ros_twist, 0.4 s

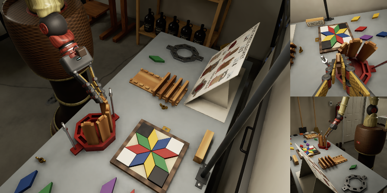R 528 -226 166, 64 -10 -76, -15 -99 0, 11. Base. Camera 908 -548 719, -33 57 -75, 84 53 3

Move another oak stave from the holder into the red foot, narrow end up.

twist: {linear: {x: 0.000, y: 0.002, z: -0.003}, angular: {x: 0.00, y: 0.00, z: 0.00}}
gripper: {position: 0.000}
cmd_vel: {linear: {x: 0.000, y: 0.000}, angular: {z: 0.000}}
